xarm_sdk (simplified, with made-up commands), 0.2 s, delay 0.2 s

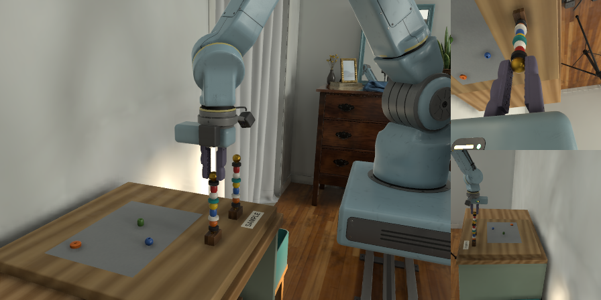R 394 283 924, 0 0 -100, -100 3 0, 16. Base. Camera 135 881 1144, 36 -89 -26, -92 -38 1
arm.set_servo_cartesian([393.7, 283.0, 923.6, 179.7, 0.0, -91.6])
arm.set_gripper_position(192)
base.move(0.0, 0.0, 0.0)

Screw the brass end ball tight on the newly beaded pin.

arm.set_servo_cartesian([396.5, 289.3, 922.6, 179.9, -0.5, -143.1])
arm.set_gripper_position(79)
base.move(0.0, 0.1, 0.0)
